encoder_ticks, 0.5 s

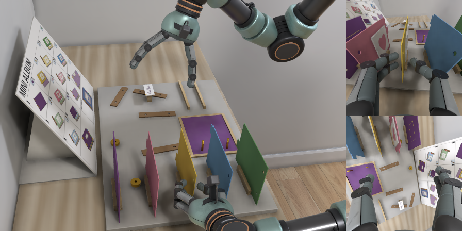R joints 14 20 120 32 -106 23, 515 -256 1050, 38 20 -90, 92 -15 36, 126, tips 0 -75 146, 12 74 147, -12 74 147. L joints 10 -5 70 67 -79 -14, 485 -24 885, 10 -94 -34, -99 -7 -11, 24, tips 0 21 145, 12 -20 146, -12 -20 146. Torso joints 811. Base. Camera 669 601 1554, -17 -79 -59, -98 19 3
2204,2272,3410,2416,841,2305,126,0,-75,146,12,74,147,-12,74,147,2161,1989,2839,2806,1149,1887,24,0,21,145,12,-20,146,-12,-20,146,811,0,0,2048

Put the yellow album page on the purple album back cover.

2204,2273,3410,2417,841,2305,126,0,-75,146,12,74,147,-12,74,147,2163,1986,2835,2803,1152,1886,16,0,16,145,12,-16,146,-12,-16,146,811,0,0,2048
